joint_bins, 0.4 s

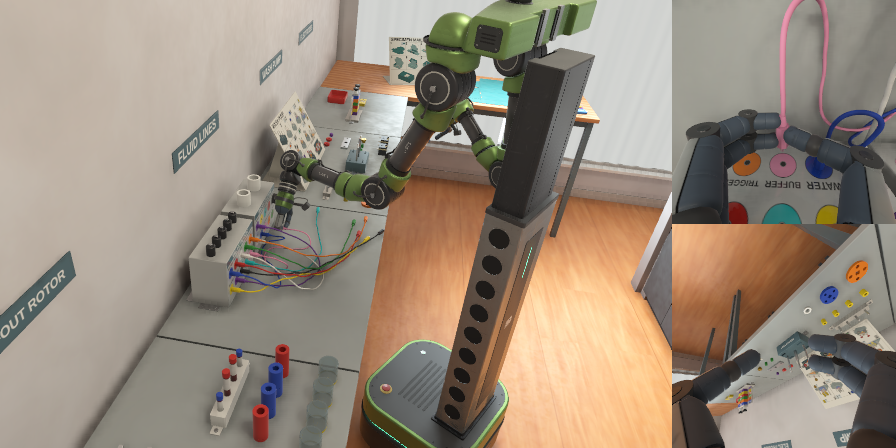R joints 16 -16 142 -30 -97 -95, 398 -339 1087, 47 6 -88, 17 97 16, 47, tips 0 -33 130, 12 32 131, -12 31 130. L joints 4 16 75 -39 -102 -68, 547 325 894, 8 4 -100, -47 88 0, 2, tips 0 8 125, 12 -11 130, -12 -11 130. Torso joints 758. Base. Camera -547 1418 1895, 52 -67 -53, -76 -65 7

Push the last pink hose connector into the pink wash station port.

128 128 128 128 128 128 96 128 128 128 128 128 128 128 128 128 133 141 108 128 136 128 0 128 128 128 128 128 128 128 128 128 128 128 128 128
